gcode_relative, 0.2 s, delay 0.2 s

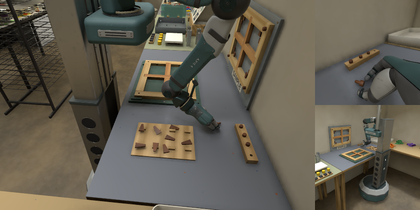R 429 -86 814, 61 33 -72, 48 -88 0, 14, tips 16 26 124, 15 67 125, 6 43 74. Base. Camera 249 -693 1366, -8 78 -62, 99 11 1

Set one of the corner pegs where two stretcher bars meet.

G91 G1 X3.7 Y0.8 Z-1.6 A1.5 B-2.3 C-1.0 S13.8
